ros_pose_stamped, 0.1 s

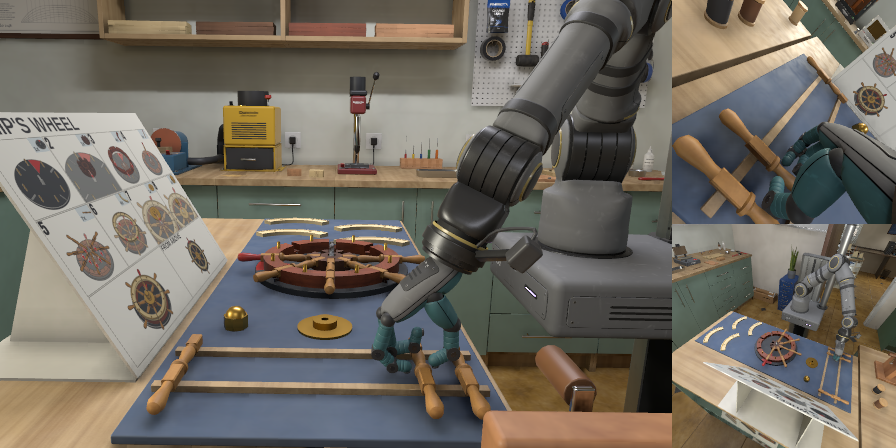R 367 338 15, -20 0 -98, 98 1 -20, 8, tips 15 25 90, 15 54 92, 6 37 62. Base. Camera 450 808 268, 1 -98 -21, -100 -2 1
pose: {position: {x: 0.3673, y: 0.3380, z: 0.0152}, orientation: {x: -0.700, y: -0.707, z: 0.073, w: 0.072}}
gripper: {position: 0.0083}
thumb: {thumb_x: 0.0148, thumb_y: 0.0246, thumb_z: 0.0902}
index: {index_x: 0.0147, index_y: 0.0543, index_z: 0.0916}
middle: {middle_x: 0.0055, middle_y: 0.0367, middle_z: 0.0618}
base: {forward: 0.0000, left: 0.0000, turn_left: 0.000}

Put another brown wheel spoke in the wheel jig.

pose: {position: {x: 0.3675, y: 0.3380, z: 0.0156}, orientation: {x: -0.700, y: -0.707, z: 0.073, w: 0.072}}
gripper: {position: 0.0040}
thumb: {thumb_x: 0.0148, thumb_y: 0.0286, thumb_z: 0.0902}
index: {index_x: 0.0157, index_y: 0.0493, index_z: 0.0917}
middle: {middle_x: 0.0055, middle_y: 0.0368, middle_z: 0.0618}
